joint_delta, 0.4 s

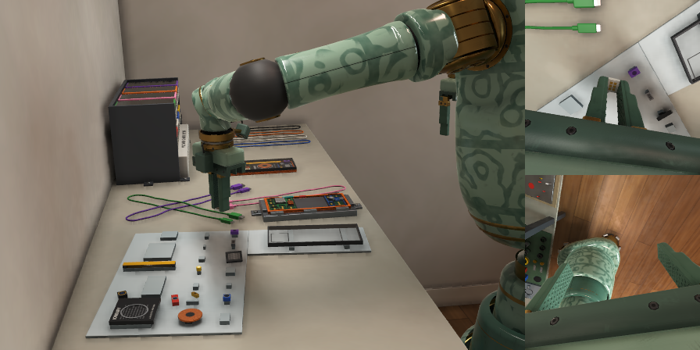R joints 102 61 -109 128 -126 91 -139, 379 -255 890, -1 0 -100, 0 -100 0, 110. L joints 74 63 -81 90 106 -92 -33, 492 402 830, 0 0 -100, -100 -2 0, 14. Torso joints 294. Base. Camera -504 1121 1285, 73 -61 -31, -65 -76 -3

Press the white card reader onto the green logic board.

L525460475577496470799494 B500500500
